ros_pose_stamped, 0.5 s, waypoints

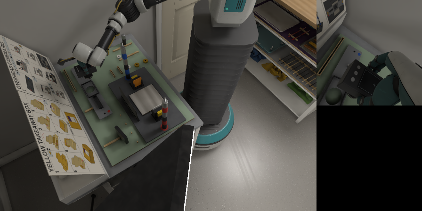R 211 -733 980, 2 3 -100, -87 -50 -3, 50, tips 15 15 125, 23 79 125, 6 79 125, -10 42 56, -22 42 51. Base. Camera 1024 -293 1948, -52 -3 -85, -5 100 -1
pose: {position: {x: 0.2114, y: -0.7326, z: 0.9796}, orientation: {x: -0.865, y: 0.501, z: 0.000, w: 0.016}}
gripper: {position: 0.0498}
thumb: {thumb_x: 0.0152, thumb_y: 0.0146, thumb_z: 0.1246}
index: {index_x: 0.0233, index_y: 0.0794, index_z: 0.1251}
middle: {middle_x: 0.0059, middle_y: 0.0794, middle_z: 0.1253}
ring: {ring_x: -0.0100, ring_y: 0.0421, ring_z: 0.0561}
little: {little_x: -0.0219, little_y: 0.0418, little_z: 0.0509}
base: {forward: 0.0000, left: 0.0000, turn_left: 0.000}

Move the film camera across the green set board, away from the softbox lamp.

pose: {position: {x: 0.1031, y: -0.7274, z: 0.9189}, orientation: {x: -0.710, y: 0.704, z: 0.007, w: 0.005}}
gripper: {position: 0.0352}
thumb: {thumb_x: 0.0183, thumb_y: 0.0506, thumb_z: 0.1145}
index: {index_x: 0.0218, index_y: 0.0598, index_z: 0.1212}
middle: {middle_x: 0.0056, middle_y: 0.0607, middle_z: 0.1202}
ring: {ring_x: -0.0105, ring_y: 0.0416, ring_z: 0.0567}
little: {little_x: -0.0212, little_y: 0.0410, little_z: 0.0516}
base: {forward: 0.0002, left: 0.0000, turn_left: 0.001}
